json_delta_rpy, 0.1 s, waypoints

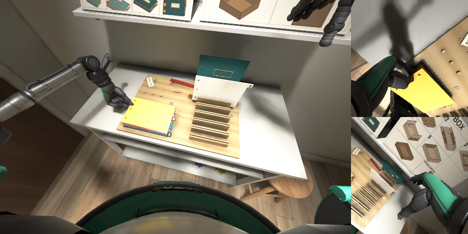R 413 -268 413, 0 0 -100, 100 0 0, 96, tips 15 -12 123, 21 106 124, 4 106 125, -13 107 122, -28 104 102. L 484 226 58, -25 -79 -57, -10 -56 82, 0, tips 15 -42 123, 23 -54 126, 7 -54 126, -10 -43 55, -22 -42 51. Base. Head 1 52. Camera 103 2 526, 55 1 -83, 2 -100 0

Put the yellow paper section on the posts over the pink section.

{"right": {"position": {"x": 0.2, "y": 0.6, "z": 0.0}, "rotation": {"roll": 0.0, "pitch": -0.1, "yaw": 0.0}}, "left": {"position": {"x": 1.0, "y": 6.1, "z": 0.6}, "rotation": {"roll": 0.1, "pitch": -0.2, "yaw": 0.5}, "thumb": {"thumb_x": 0.0, "thumb_y": 1.0, "thumb_z": 0.0}, "index": {"index_x": 1.0, "index_y": -1.0, "index_z": 0.0}, "middle": {"middle_x": -1.0, "middle_y": -1.0, "middle_z": 0.0}, "ring": {"ring_x": -0.1, "ring_y": -0.3, "ring_z": -0.2}, "little": {"little_x": 0.4, "little_y": 0.0, "little_z": 0.0}}, "base": {"forward": -0.1, "left": 0.0, "turn_left": 0.0}, "head": {"pan": 0.7, "tilt": -1.0}}
